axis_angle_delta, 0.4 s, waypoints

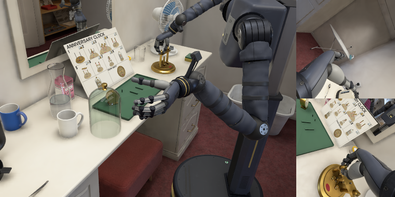R 409 -432 135, 0 0 -100, 99 17 0, 9, tips 15 34 125, 24 58 126, 6 59 125, -10 40 65, -21 39 58. L 446 562 390, 97 20 12, 19 -98 10, 96, tips 15 12 123, 21 -106 124, 4 -106 125, -13 -107 122, -28 -104 102. Camera 372 1229 762, 5 -86 -51, -99 -9 5

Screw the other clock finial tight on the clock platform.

right position: -0.1 0.0 0.0; rotation: 0.00 0.02 -1.00 13.0; gripper: 0.0; thumb: 0.1 1.3 -0.4; index: -0.2 -1.0 -0.3; middle: 0.0 -0.8 -0.3; ring: 0.0 0.0 -0.4; little: 0.1 0.0 -0.4
left position: 0.0 0.0 0.0; rotation: -0.15 -0.09 0.98 0.1
